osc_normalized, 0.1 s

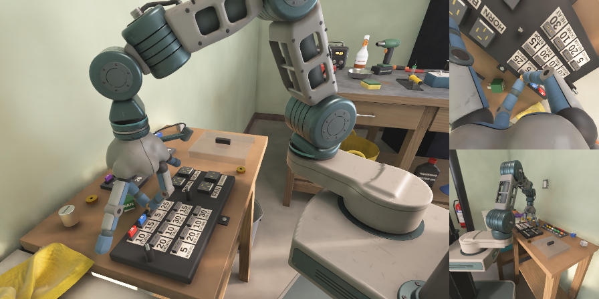R 395 345 54, 0 0 -100, -48 88 0, 160, tips 0 -126 136, 9 0 155, 0 126 136, -10 0 155. Base. Camera 19 482 387, 63 -60 -50, -69 -72 -2

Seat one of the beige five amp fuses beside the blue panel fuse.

[0.002, -0.002, -0.007, 0.004, -0.005, 0.000, -1.00, 0.000, 0.000, 0.000, 0.000, 0.000, 0.000, 0.000, 0.000, 0.000, 0.000, 0.000, 0.000, 0.000, 0.000, 0.000]
